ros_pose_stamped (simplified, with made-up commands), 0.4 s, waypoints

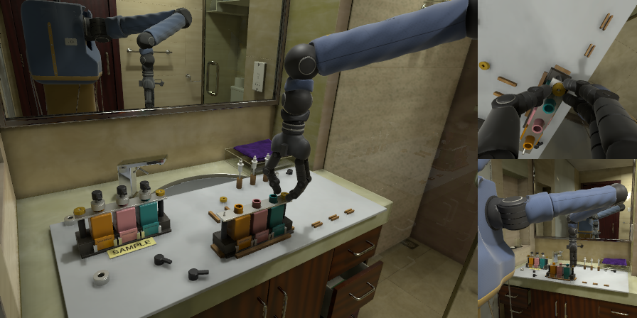R 673 -419 942, 0 0 -100, -97 -24 0, 21, tips 0 -23 176, 15 20 178, -15 21 178. Base. Camera 192 242 1348, 67 -65 -37, -68 -73 6
pose: {position: {x: 0.6731, y: -0.4193, z: 0.9417}, orientation: {x: -0.789, y: 0.615, z: 0.000, w: 0.003}}
gripper: {position: 0.0207}
thumb: {thumb_x: 0.0000, thumb_y: -0.0227, thumb_z: 0.1758}
index: {index_x: 0.0152, index_y: 0.0197, index_z: 0.1779}
middle: {middle_x: -0.0152, middle_y: 0.0213, middle_z: 0.1782}
base: {forward: 0.0000, left: 0.0000, turn_left: 0.000}

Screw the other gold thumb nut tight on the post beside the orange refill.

pose: {position: {x: 0.6730, y: -0.4193, z: 0.9416}, orientation: {x: -0.789, y: 0.615, z: 0.000, w: 0.003}}
gripper: {position: 0.0285}
thumb: {thumb_x: 0.0000, thumb_y: -0.0257, thumb_z: 0.1768}
index: {index_x: 0.0152, index_y: 0.0254, index_z: 0.1779}
middle: {middle_x: -0.0152, middle_y: 0.0242, middle_z: 0.1782}
